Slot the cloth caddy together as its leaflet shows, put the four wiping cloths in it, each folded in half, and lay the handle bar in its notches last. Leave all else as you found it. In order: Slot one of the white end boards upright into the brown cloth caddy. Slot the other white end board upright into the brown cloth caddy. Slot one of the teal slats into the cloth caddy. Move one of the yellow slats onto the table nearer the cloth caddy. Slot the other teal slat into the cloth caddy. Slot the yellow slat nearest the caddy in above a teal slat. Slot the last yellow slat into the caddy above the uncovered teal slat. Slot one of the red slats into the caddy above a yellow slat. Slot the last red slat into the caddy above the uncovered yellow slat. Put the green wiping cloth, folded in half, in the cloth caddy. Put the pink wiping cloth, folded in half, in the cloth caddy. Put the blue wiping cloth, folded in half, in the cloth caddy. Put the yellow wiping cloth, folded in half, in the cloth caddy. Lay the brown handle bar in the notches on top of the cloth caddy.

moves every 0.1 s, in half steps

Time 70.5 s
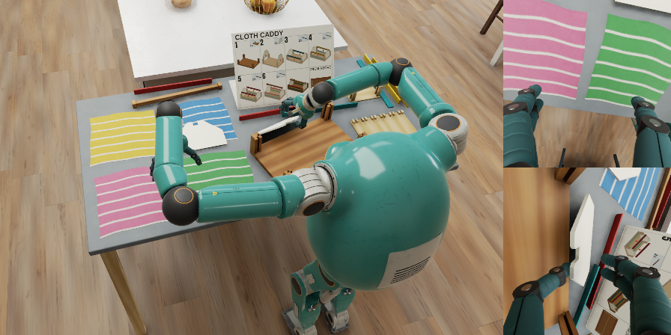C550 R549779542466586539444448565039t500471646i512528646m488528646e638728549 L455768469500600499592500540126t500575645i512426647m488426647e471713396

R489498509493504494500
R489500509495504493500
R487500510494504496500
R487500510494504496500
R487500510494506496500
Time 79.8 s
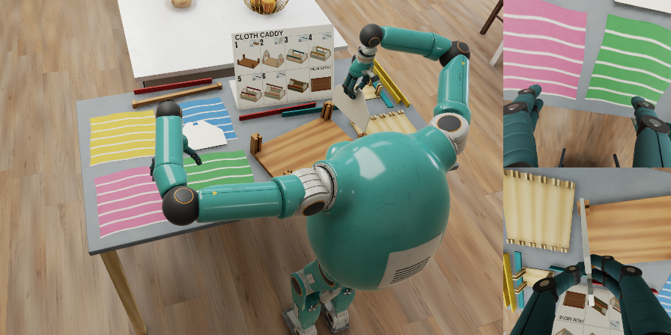C550 R604750546501600501414501450000t500493645i512510647m488511646e678707547 L455768469500600500592500540126t500575645i512426647m488426647e471713396

R498502501
R500502500
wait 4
R500498500
hold
hold
R500498500
hold
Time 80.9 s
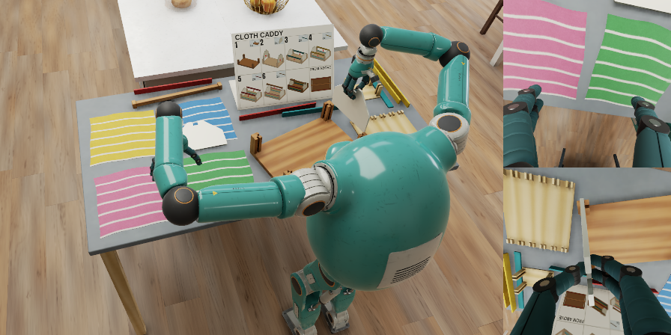C550 R604750546501600501414501450000t500493645i512510647m488511646e678708547 L455768469500600499592500540126t500575645i512426647m488426647e471713396

hold
hold
R499502503
R499506503498498501500
R499508503497498503500e507500497
R501508502497498503500t500519490
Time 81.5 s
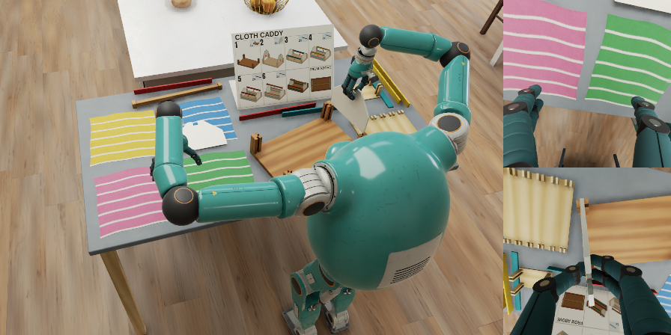C550 R604752547500600500414499449000t500493645i512510647m488511646e678708547 L455768469500600500592500540126t500575645i512426647m488426647e471713396

R502508504497498503500
hold
R499502503
R500500500500498500500
hold
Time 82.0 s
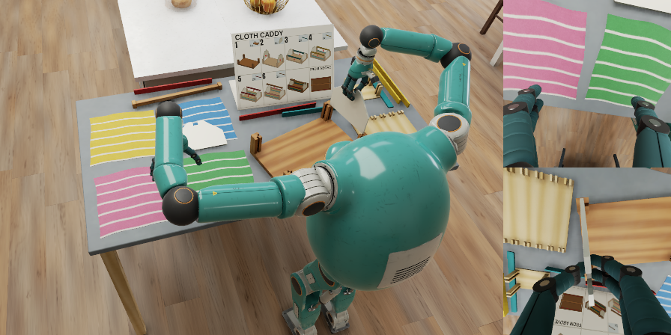C550 R604753547498600498415498448000t500493645i512510647m488511646e679709547 L455768469500600499592500540126t500575645i512426647m488426647e471714396

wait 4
R500500500
R500502500
R499502498498502501500
R499502498
R500502500500500500500
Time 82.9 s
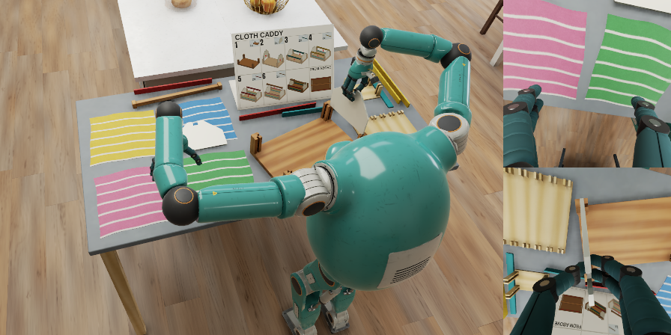C550 R604753547498600497414497448000t500493645i512510647m488511646e679709547 L455768469500600499592500540126t500575645i512426647m488426647e471714396

R502504499
R502504499
R500502500
R500502500
R500504500
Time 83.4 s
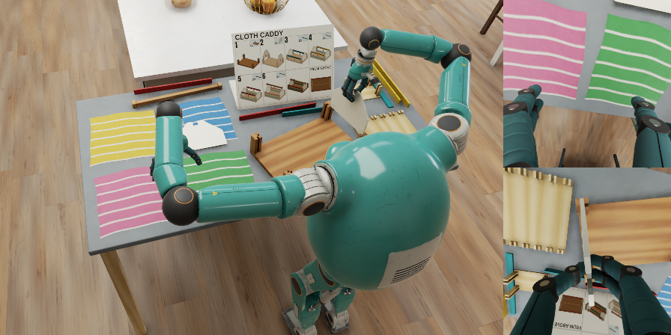C550 R604754547498600498415497448000t500493645i512510647m488511646e679709547 L455768469500600499592500540126t500575645i512426647m488426647e471714396

R500504500
R500506500
R500508500
R500512500
R500494500
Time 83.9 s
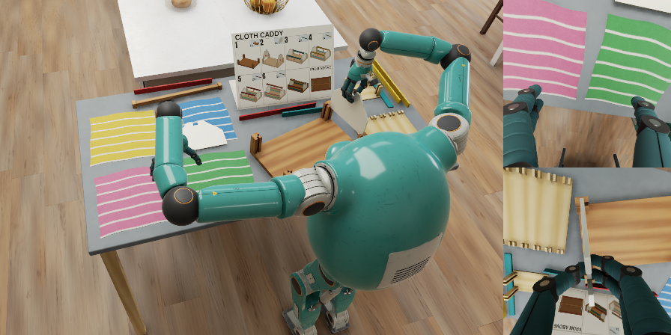C550 R604756547498600498415497448000t500493645i512510647m488511646e680710547 L455768469500600499592500540126t500575645i512426647m488426647e471714396

hold
hold
hold
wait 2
R501496497
hold
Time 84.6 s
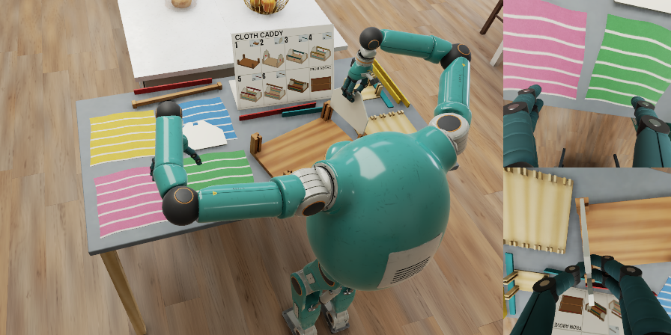C550 R604755547498600498415497448000t500493646i512510647m488510646e679710547 L455768469500600499592500540126t500575645i512426647m488426647e471713396

R500498500
R500502500
R500506500
R500508500
R500508500
R500508500
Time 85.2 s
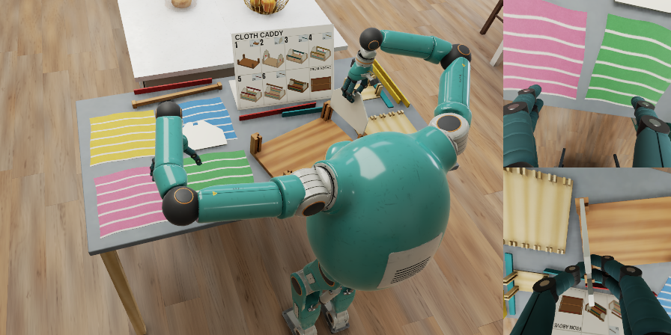C550 R604755547498600498415497448000t500493645i512509647m488510646e680710547 L455768469500600499592500540126t500575645i512426647m488426647e471714396

R500510500
R500510500
R502510499
R502510499
R500510500
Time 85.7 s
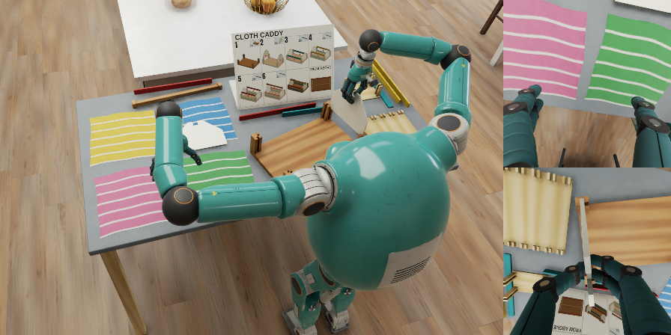C550 R604757547498600498415497448000t500493645i512509647m488510646e680711547 L455768469500600499592500540126t500575645i512426647m488426647e471714396

R500512500
R500512500
R502510499
R502510499
hold
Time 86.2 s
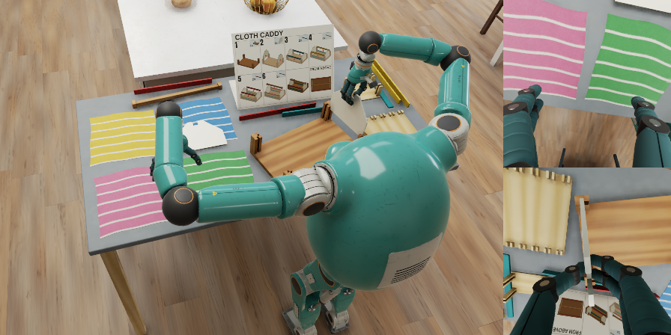C550 R604758547498600498415497448000t500493645i512509647m488510646e680712547 L455768469500600499592500540126t500575645i512426647m488426647e471714396

hold
Rt500518491i500480490m500483492
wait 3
R500506500
R499510498
R501512497499498498500
R502514499
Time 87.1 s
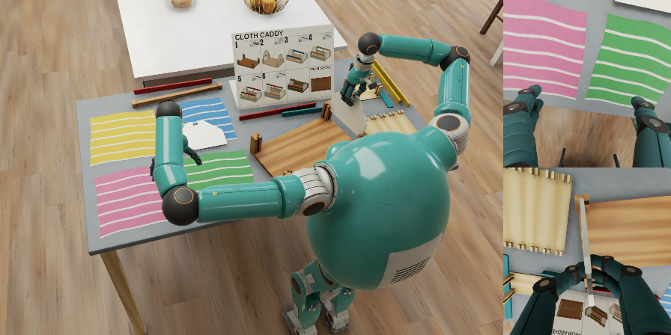C550 R604760547498600498415498447000t500493646i512509647m488510646e680712547 L455768469500600499592500540126t500575645i512426647m488426647e471714396

R502516499
R502516499
R502516499
R501516497
R501518497
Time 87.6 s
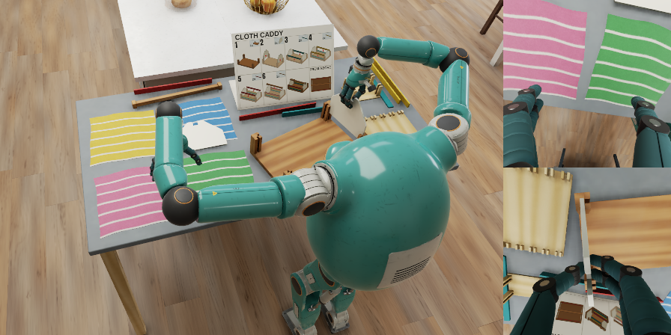C550 R604763547499600498415498447000t500493646i512509647m488510646e680714547 L455768469500600499592500540126t500575645i512426647m488426647e471714396

R501518497
R501516497
R502516499
R502516499
R501516497
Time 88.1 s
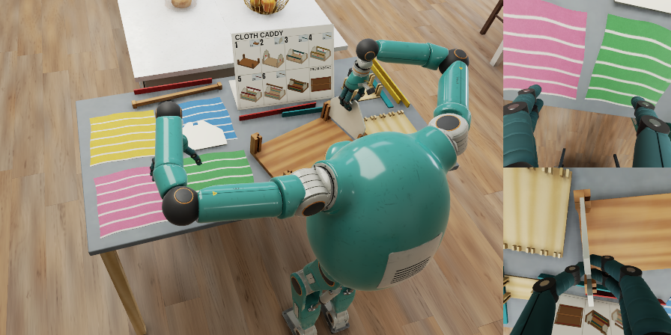C550 R604766547498600498415498447000t500493646i512509647m488510646e680715547 L455768469500600499592500540126t500575645i512426647m488426647e471714396

R501516497
R501516497
R501516497
R501516497
R501516497
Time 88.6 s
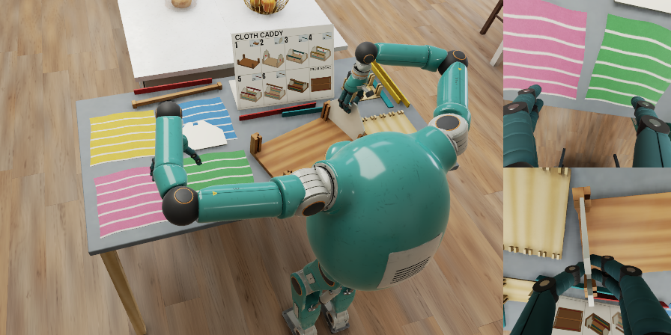C550 R604769547499600498415498448000t500493646i512509647m488510646e680717547 L455768469500600499592500540126t500575645i512426647m488426647e471714396

R502516499
R504518498
R503518497
R501516497
R501514497
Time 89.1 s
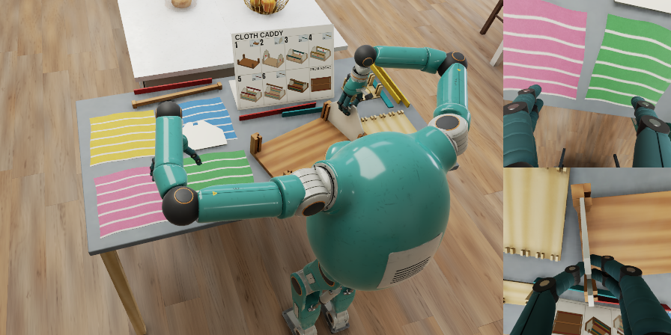C550 R604772547499600498415498448000t500493646i512509647m488510646e680718547 L455768469500600499592500540126t500575645i512426647m488426647e471714396

hold
R502508499
R502508499
R502510499
hold
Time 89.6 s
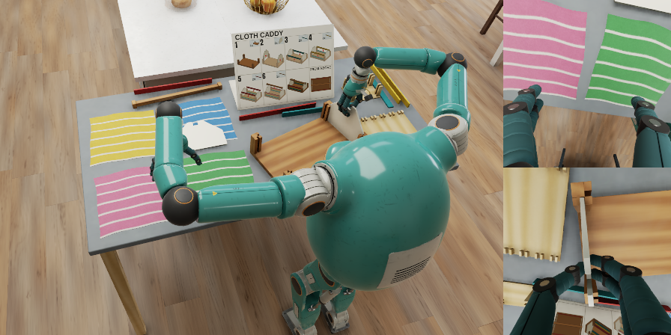C550 R604773547499600498415498448000t500493646i512509647m488510646e680719547 L455768469500600500592500540126t500575645i512426647m488426647e471714396

R501508497
R501510497
R502510499
R502510499
R502510499
R502512499
R502514499
hold
R502516499
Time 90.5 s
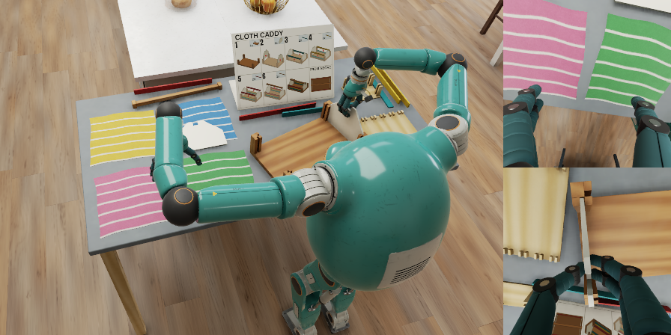C550 R604773547498600498415497447000t500493646i512509646m488510646e681719547 L455768468500600499592500540126t500575645i512426647m488426647e471714396

hold
R501498502500500500500
R501496502
hold
hold
hold
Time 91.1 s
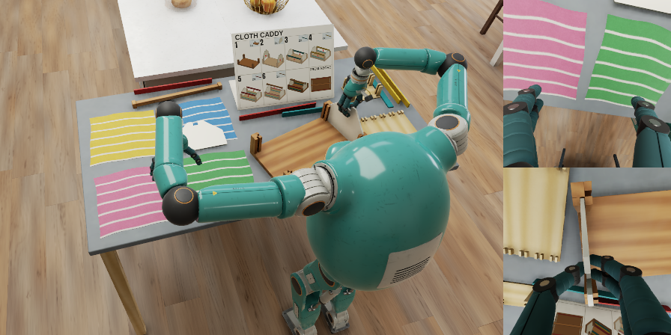C550 R604773547498600498415497447000t500492646i512509647m488510646e681719547 L455768469500600500592500540126t500575645i512426647m488426647e471713396

hold
R502498499
R502500499
R502506499
R502510499
R502514499 L500502500
hold
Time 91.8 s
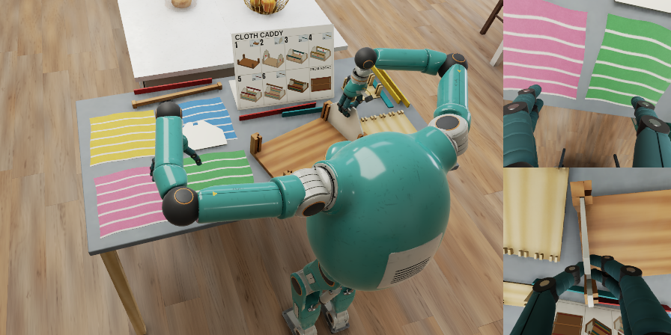C550 R604773547498600499415497448000t500493646i512509646m488510646e681719547 L455768468500600500592500540126t500575645i512426647m488426647e471714396

hold
R502510499
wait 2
R500500500500500500500 L500494500
hold
L500496500
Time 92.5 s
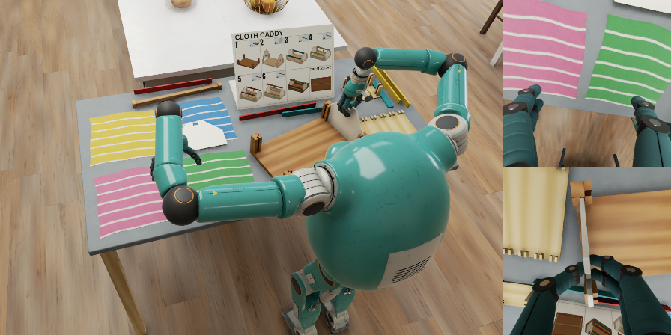C550 R604773547498600498415497448000t500492646i512509646m488510646e681719547 L455768469500600500592500540126t500575645i512426647m488426647e471713396

hold
Rt500516492i500484492m500486493
Rt500507497i500493497m500494498
Rt500499500i500501500m500501500
Rt500498500i500502500m500502500
Rt500497500i500503500m500503500
Rt500496500i500503500m500504500
Rt500488499i500510500m500510500
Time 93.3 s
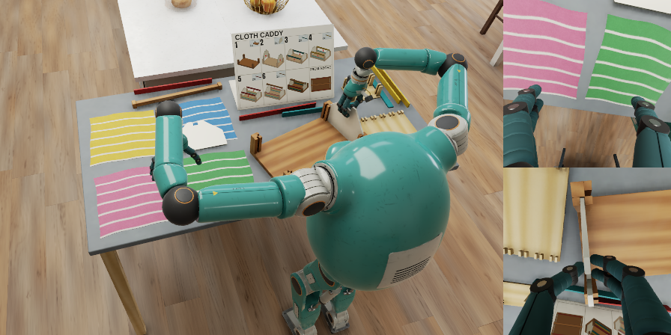C550 R604773547498600498415497448006t500489646i512512647m488513646e681719547 L455767468500600500592500540126t500575645i512426647m488426647e471713396

Rt500487500i500510500m500511501
Ri500508500m500507501
hold
hold
hold
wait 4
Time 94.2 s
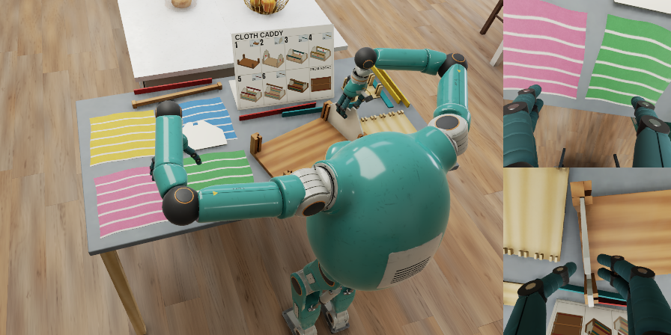C550 R604773547498600498415497448030t500476646i512523647m488523647e681719547 L455767468500600500592500540126t500575645i512426647m488426647e471713396

R500504500 L500496500503500501500
R502506499499500498500
R502496499
R500484500
R498470501
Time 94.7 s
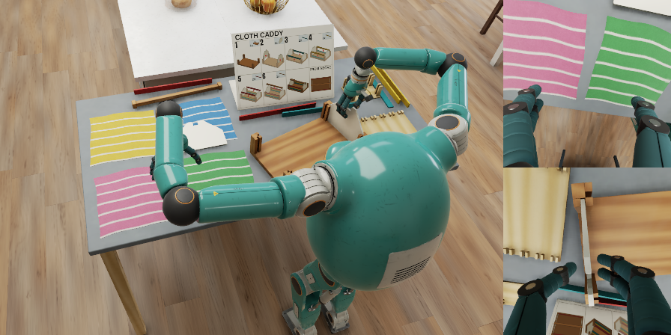C550 R604772547499600498415498447030t500476646i512523647m488523647e681719547 L455767469500600501592500540126t500575645i512426647m488426647e471713395

R500464500
R500460500
R499460498
R498462501
R498464501
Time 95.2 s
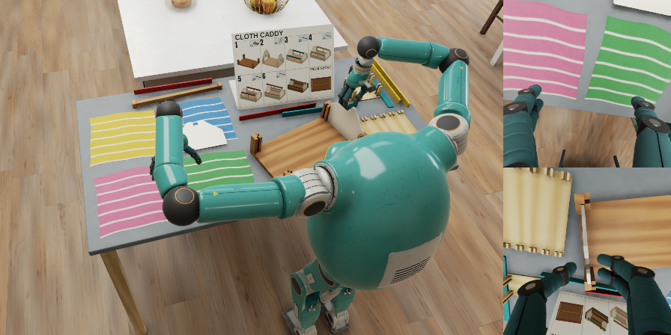C550 R604763547499600498415498447030t500476646i512523647m488523647e680714547 L455767468500600501592500540126t500575645i512426647m488426647e471713395

R500468500
R500476500
R500486500
hold
R500498500
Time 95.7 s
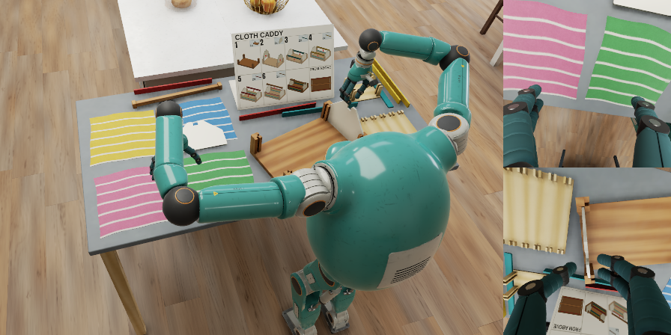C550 R604756547499600498415498447030t500476646i512523647m488523647e679711547 L455767468500600501592500540126t500575645i512426647m488426647e471713395

hold
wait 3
R500502500
R500504500
R500504500
hold
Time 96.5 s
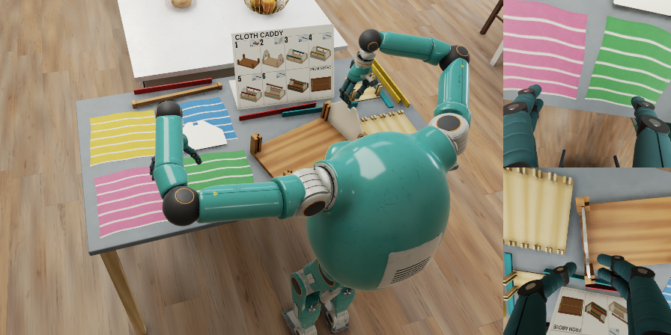C550 R604756547499600498415498448030t500476646i512523647m488523647e679712547 L455767468500600501592500540126t500575645i512426647m488426647e471713395

R500502500
hold
Ri500501500
R498500501500498500500t500491500i500509500m500509500
R496500502t500483500i500518500m500517500
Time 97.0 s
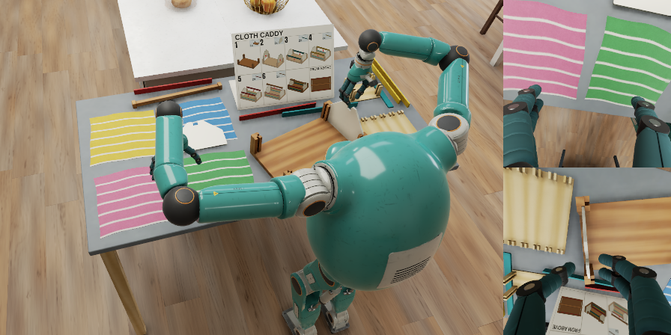C550 R604757547499600498415498447039t500471646i512527647m488527647e679712547 L455767468500600501592500540126t500575645i512426647m488426647e471713395

R488498503500492500500t500476500i500524500m500524500
R476498506500484500500t500474499i500527499m500527499
R465498509500476500500t500475499i500527499m500528499 L500500500
R455498511502470499500t500473499i500528499m500528499
R450496511502468499500t500484500
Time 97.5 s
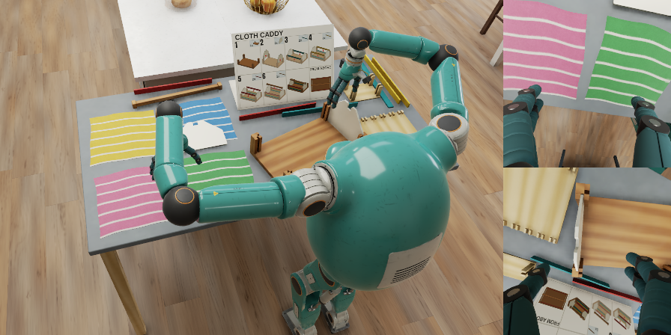C550 R595756549500600498428498431121t500431646i512569647m488569647e671713549 L455767468500600501592500540126t500575645i512426647m488426647e471713395

R450496511502468499500
R451496512501468502500t500495499i500502500
R451496512501466502500t500497499
R451496512502466499500e451492502
R451498512502468499500
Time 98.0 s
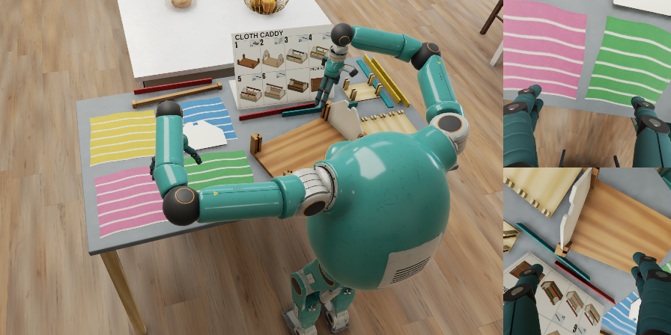C550 R583755552500600498451499413126t500425645i512574646m488574646e656712551 L455767468499600501592500540126t500575645i512426647m488426647e471712395

R451498512503468501500
R451502512503468501500
R451508512500468500500
R451514512500468500500
R451520512503466501500 L500500500
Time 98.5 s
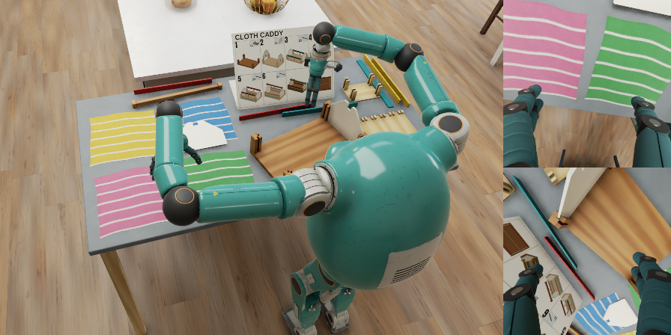C550 R568757555501600499483499402126t500425645i512574646m488574646e642713550 L455767468500600501592500540126t500575645i512426647m488426647e471712395

R450522511503466501500
R450524511503468501500
R451524512503468501500
R451524512500468500500
R451524512500468500500
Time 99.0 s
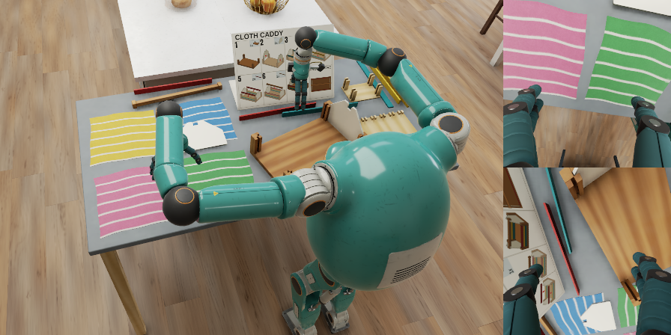C550 R555763558501600499511499401126t500425645i512574646m488574646e629716546 L455767468500600501592500540126t500575645i512426647m488426647e471712395

R451524512503466501500
R451522512503468501500
R457520512503472501500
R463518510503476501500
R476512506502484499500
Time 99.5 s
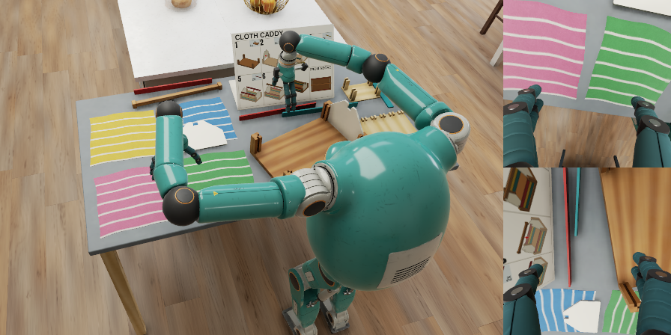C550 R543770560500600500538500408126t500425645i512574646m488574646e615718540 L455767468500600501592500540126t500575645i512426647m488426647e471712395

R488504503500492500500
R496500502
hold
hold
hold
B500502500
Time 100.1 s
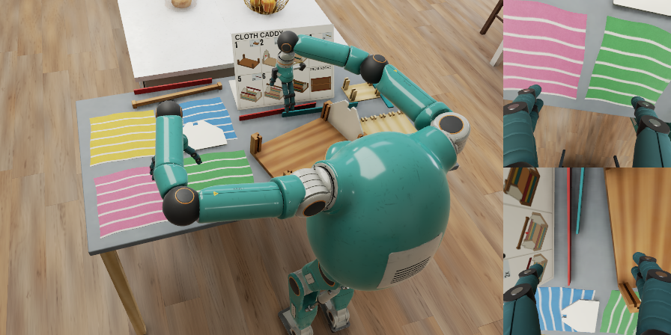C550 R542770561500600500541500409126t500425645i512574646m488574646e613718539 L455767468500600501592500540126t500575645i512426647m488426647e471712395

B500506499
B501509498
B501512498
B501516497
B501519496
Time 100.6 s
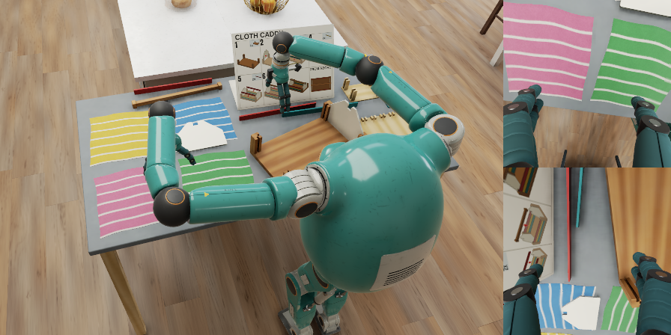C550 R537770559500600500541500409126t500425645i512574646m488574646e609718537 L450767468499600501592500539126t500575645i512426647m488426647e466712394

B502522496
B502525496
R498502501 B502527495
B502529495
B502531495
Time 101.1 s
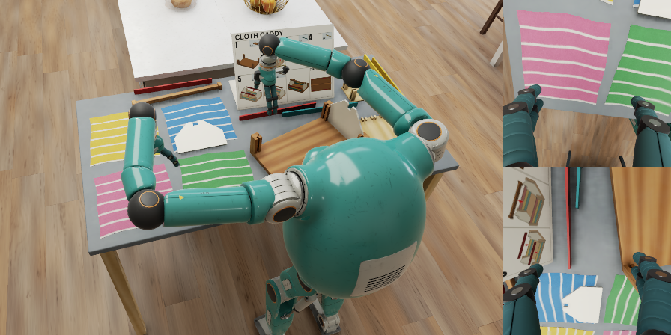C550 R525770555500600500539500408126t500425645i512574646m488574646e597718532 L436767465500600501593500537126t500575645i512426647m488426647e452712392

B502533494
B502535493
B503536493
B503537494
B503538494
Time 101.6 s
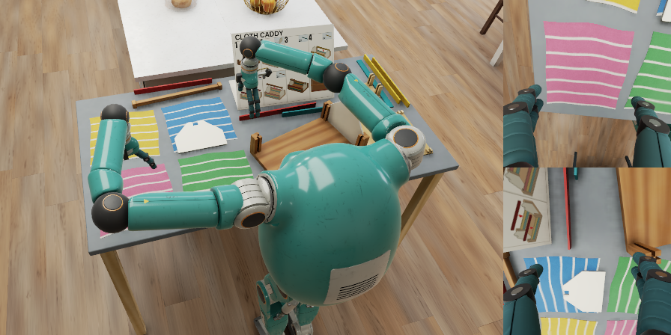C550 R509770551500600500537500407126t500425645i512574646m488574646e581718526 L418767463500600501594500535126t500575645i512426647m488426647e432712389

B503539493
B502538493
B502538493
B503537493
B503537493
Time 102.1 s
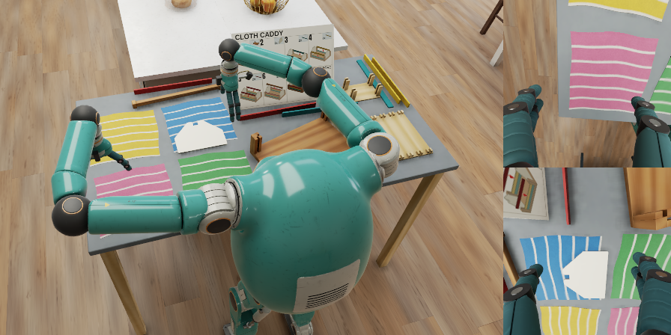C550 R492770546500600500534500406126t500425645i512574646m488574646e563718520 L399767461500600501595500532126t500575645i512426647m488426647e411712387

B503536494
B502534494
B502532494
B502530495
B502528495
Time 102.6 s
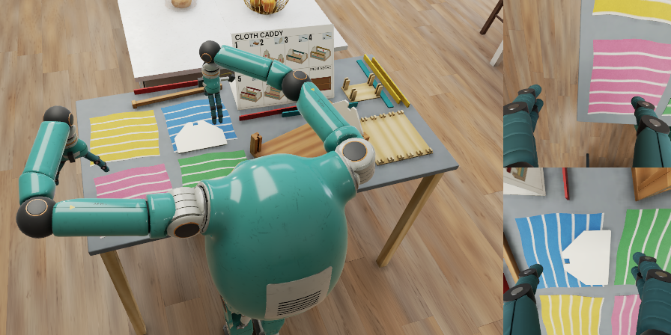C550 R477770543501600500532500405126t500425645i512574646m488574646e547718514 L382767459500600501595500530126t500575645i512426647m488426647e392712385

B502526495
B502523496
B501520497
B501517497
B501515497
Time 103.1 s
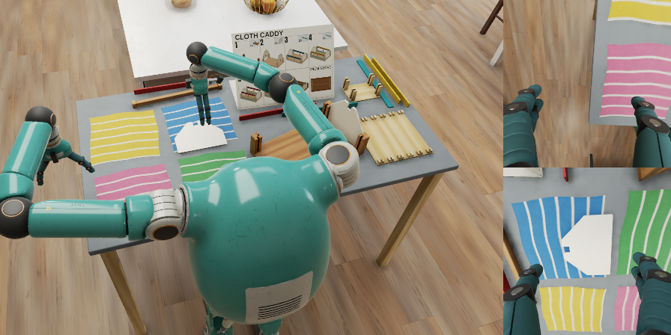C550 R468770541501600500531500405126t500425645i512574646m488574646e537718511 L371767459500600501596500529126t500575645i512426647m488426647e380712384

B501511498
B500507499
B500504499
hold
hold
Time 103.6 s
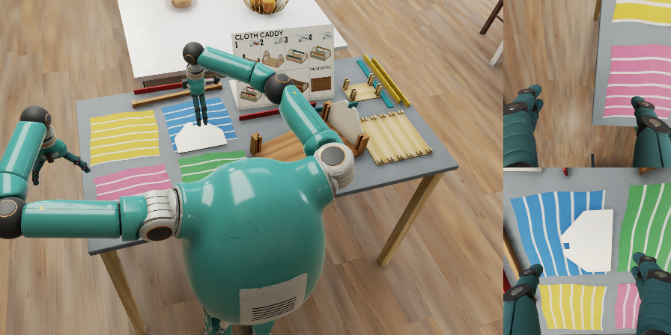C550 R465770540501600500530500405126t500425645i512574646m488574646e534718510 L369767459500600501596500529126t500575645i512426647m488426647e376712384

hold
R500498500
hold
R499510498
R501528497
R501546497
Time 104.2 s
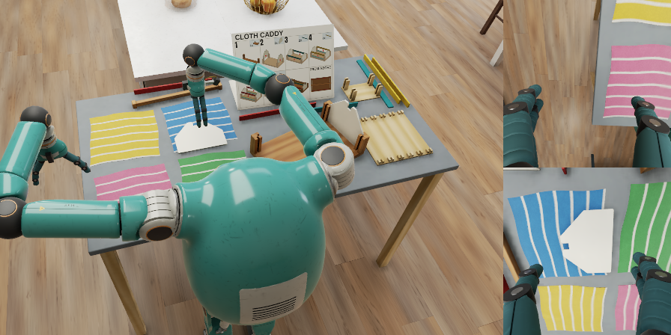C550 R465773540500600500530500405126t500425645i512574646m488574646e534720510 L369767459500600501596500529126t500575645i512426647m488426647e376712384

R502554499501500502500
R502558499
R502558499
R498560496
R499558498
